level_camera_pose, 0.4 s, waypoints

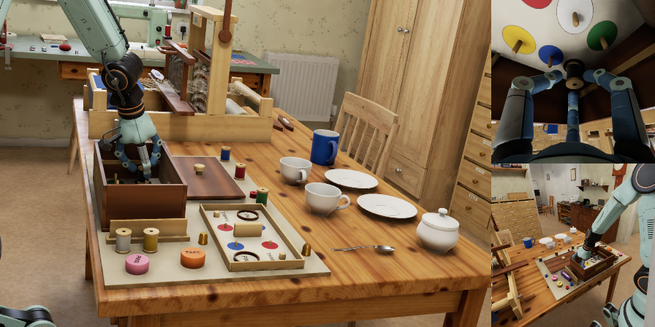R -191 463 1288, 19 94 30, -39 -20 90, 38, tips 0 -27 147, 23 14 147, -23 13 146. Base. Camera 524, 4 31 95, 99 -12 0
R452616572519594530461480590038t500500500i500500500m500500500 B500500500

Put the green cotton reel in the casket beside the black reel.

R454604572519594529461480590038
